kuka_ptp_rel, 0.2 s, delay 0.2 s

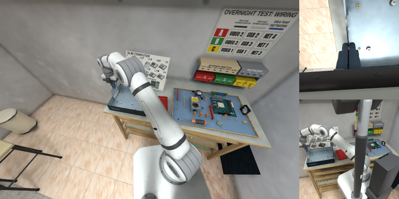R joints -32 50 63 0 67 51, 643 360 973, -1 0 -100, -33 -95 0, 1. Torso joints 505. Base. Camera 0 141 1536, 64 -8 -76, -12 -99 0

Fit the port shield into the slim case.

PTP_REL {A1 0.02, A2 0.18, A3 0.12, A4 0.00, A5 -0.30, A6 -0.02}
GRIP(0.0)
